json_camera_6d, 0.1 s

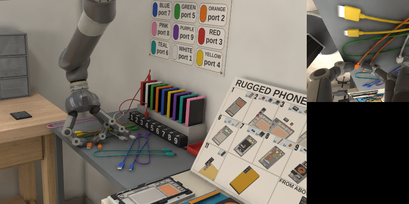R -208 136 1135, 19 98 -1, 91 -17 38, 16, tips 0 -21 158, 30 125 157, 0 19 160, -30 123 159. Base. Camera 473, 4 -96 -29
{"arm": {"position": [-0.208, 0.136, 1.135], "rotation": [-0.370, 0.079, 0.926, 0.910, -0.169, 0.378], "gripper": 0.016, "thumb": [0.000, -0.021, 0.158], "index": [0.030, 0.125, 0.157], "middle": [0.000, 0.019, 0.160], "ring": [-0.030, 0.123, 0.159]}, "base": [0.000, 0.000, 0.000]}

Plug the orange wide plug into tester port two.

{"arm": {"position": [-0.208, 0.136, 1.135], "rotation": [-0.369, 0.078, 0.926, 0.910, -0.170, 0.377], "gripper": 0.011, "thumb": [0.000, -0.017, 0.158], "index": [0.030, 0.124, 0.157], "middle": [0.000, 0.014, 0.160], "ring": [-0.030, 0.125, 0.156]}, "base": [0.000, 0.000, 0.000]}
